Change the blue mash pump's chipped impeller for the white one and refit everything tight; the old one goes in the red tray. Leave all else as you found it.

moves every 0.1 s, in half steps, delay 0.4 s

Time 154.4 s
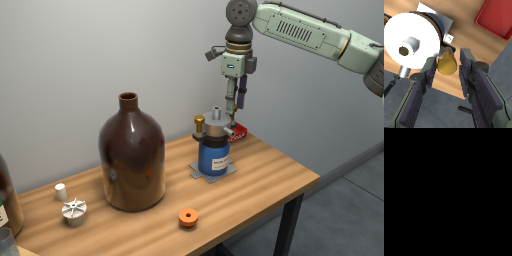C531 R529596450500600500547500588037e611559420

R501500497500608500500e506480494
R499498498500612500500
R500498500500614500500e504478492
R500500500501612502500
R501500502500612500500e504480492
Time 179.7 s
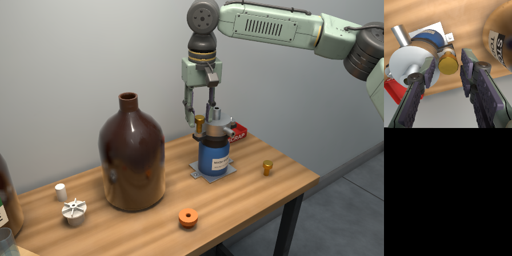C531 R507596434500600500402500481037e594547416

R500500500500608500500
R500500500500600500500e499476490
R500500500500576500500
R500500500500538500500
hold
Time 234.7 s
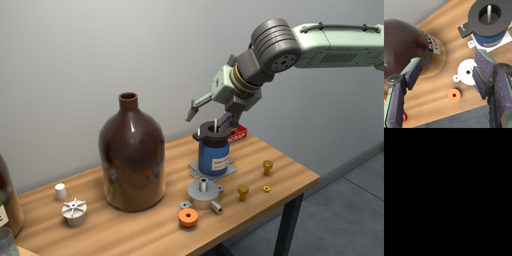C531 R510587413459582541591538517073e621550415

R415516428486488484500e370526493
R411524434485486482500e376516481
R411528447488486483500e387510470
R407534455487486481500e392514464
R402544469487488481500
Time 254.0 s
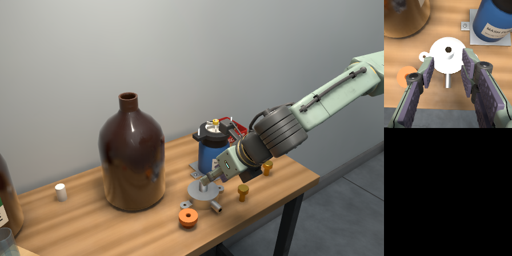C531 R516618402462579549579500561040e615555418

R489524517
R496512508
hold
R500500500
R500500500500500500460
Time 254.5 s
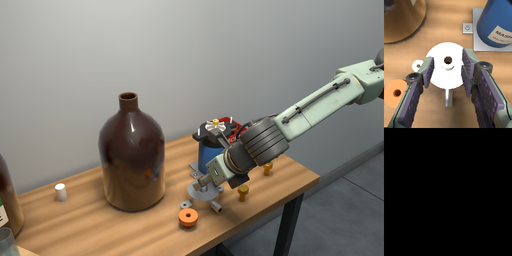C531 R511628408463579549580500560040e612560420

hold
hold
hold
hold
hold
hold
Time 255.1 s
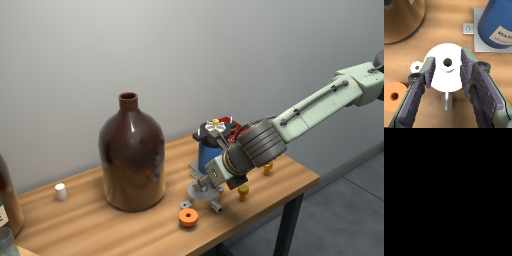C531 R511629408463579549580500560033e611561420

hold
hold
hold
hold
hold
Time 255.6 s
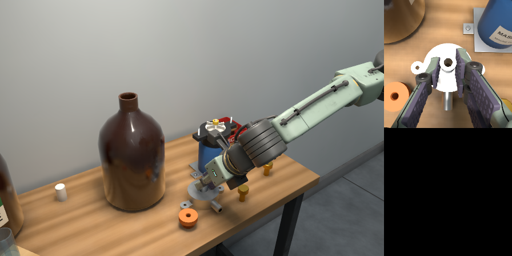C531 R511628408463579549580500560022e611561420

R500490500
R502478499
R504454501
R510430503e524460485
R515406507e536458481
R519394512e540488488
R521394524e543500491
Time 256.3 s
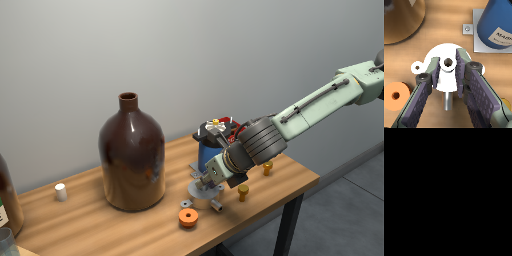C531 R511627408463579549580500560021e612560420

R520398538e541488485
R518402555e541482483
R516416569e535488485
R511438585e528498490
R506464589e518508496
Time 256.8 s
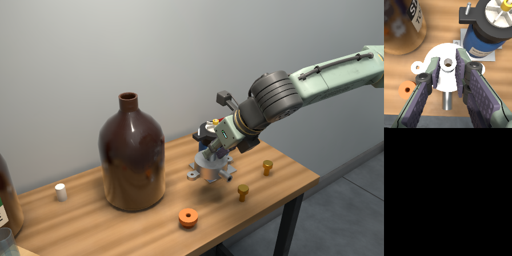C531 R515603411463579548580500560021e621554417

R504488582e513518502
R502510565e508522506
R502520540e506518504
R500516519e503512503
R499508504e503504501
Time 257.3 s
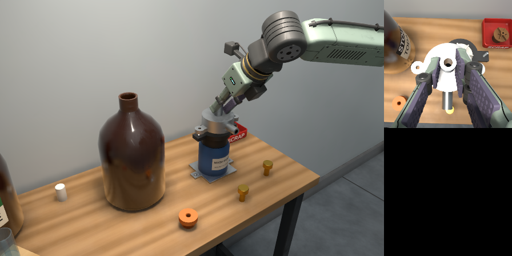C531 R519585428464580548580500560021e629552414

hold
hold
hold
hold
hold
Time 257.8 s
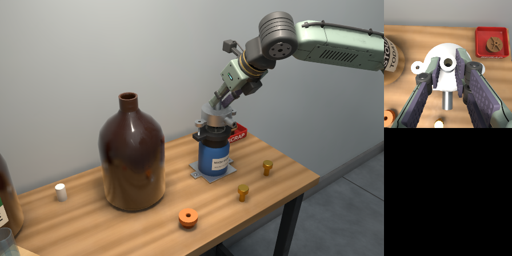C531 R519588441463579549580500560021e630556415

hold
R502496499
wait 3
R499500498
R499502498
R499506498497500499500
R500510500
R500516500
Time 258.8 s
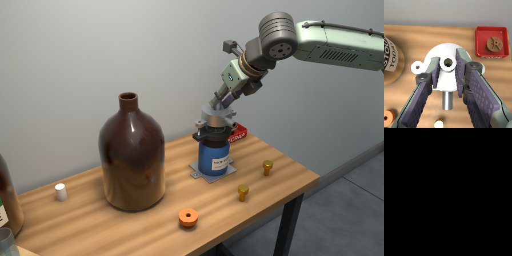C531 R519588440463579549580500560021e630556415

R499520498
R499520498
R500518500
R502512499
R502506499
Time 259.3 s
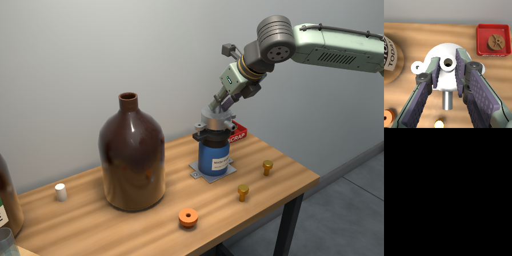C531 R519590440464580548580500560021e630557415

hold
R500502500
hold
hold
R500504500500500500523
